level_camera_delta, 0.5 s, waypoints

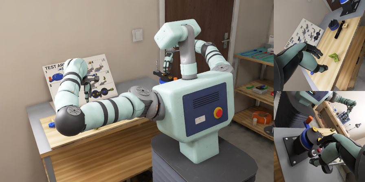R 180 526 1491, -3 100 -3, -52 -4 -85, 48, tips 13 9 104, 20 70 105, 6 69 105. L -249 462 984, 0 100 0, 8 0 -100, 32, tips 12 -17 105, 20 -62 106, 6 -62 105. Base. Camera 692, -2 41 91, 100 5 0

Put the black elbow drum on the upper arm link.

R500388500500500500499t500501500i500500500m500500500 L500500500500500500501t500501500m500500500 B500500500
